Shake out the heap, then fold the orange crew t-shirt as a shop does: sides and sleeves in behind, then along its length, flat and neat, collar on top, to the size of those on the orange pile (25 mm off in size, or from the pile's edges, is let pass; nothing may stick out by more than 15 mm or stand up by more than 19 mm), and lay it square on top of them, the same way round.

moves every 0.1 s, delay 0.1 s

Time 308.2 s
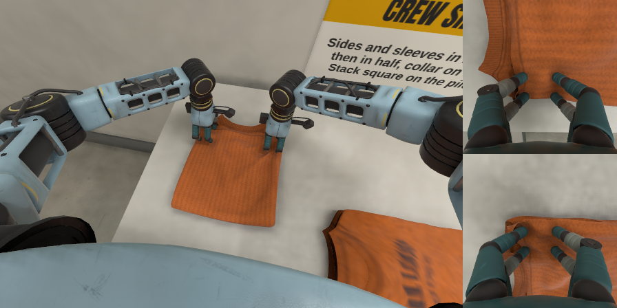C561 R535640340500600500481500402035t518475631i519526631m481526631r481475631e584558288 L482640349500600500481500402035t519526631i519474631m481474631r481526631e420574305 E512560

hold
L500500500
R500502499 L500502500
R500503499i500499501
L501502499
hold
R501502499
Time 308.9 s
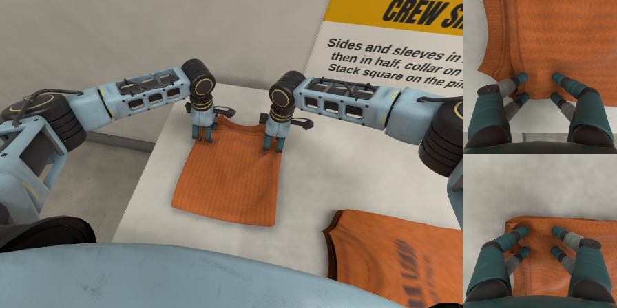C561 R535641340500600500481500402034t518475632i519525631m481526631r481475631e584558288 L482641349500600500481500402035t519526631i519474631m481474631r481526631e421574305 E512560

L500501499
Rt500499499m500499500
Ri500500499 Li500501501m500500501
L500501499t500500501
Rm500499501r500499501
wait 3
L500500500
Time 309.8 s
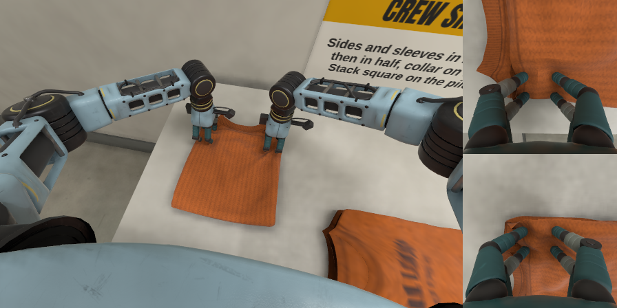C561 R535641340500600500481500402035t518474631i519525631m481525632r481474631e584558288 L482641349500600500481500402034t519525632i519475632m481475631r481526631e421574305 E512560

R500496500 L500495499
R500489499m500500499 L500488499t500500499i500500499r500499500
R500480498t501500501 L500479497
R499472495501501500500t500500501 L499473495501500500500
R498468488503500499500 L498469490503500499500
